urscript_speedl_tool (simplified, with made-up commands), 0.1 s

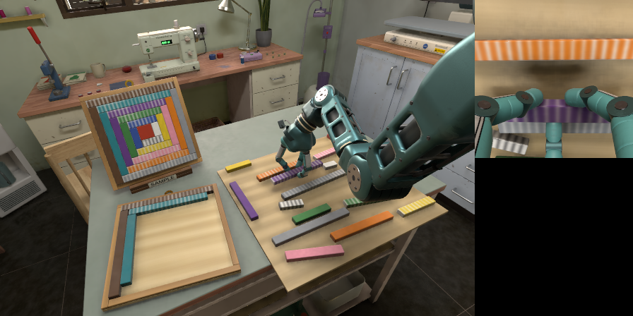R 150 530 627, 0 100 0, 100 0 -8, 30, tips 0 -22 152, 19 11 151, -21 12 152. Base. Camera 583, -4 60 80, 100 7 0

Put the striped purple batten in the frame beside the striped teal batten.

speedl(in_tool([-0.067, -0.155, -0.026, 0.00, 0.00, 0.00]), a=5)
rq_move(229)
set_thumb([0.000, 0.000, 0.000])
set_index([0.000, 0.000, 0.000])
set_middle([0.000, 0.000, 0.000])
set_base([0.000, 0.000, 0.00])
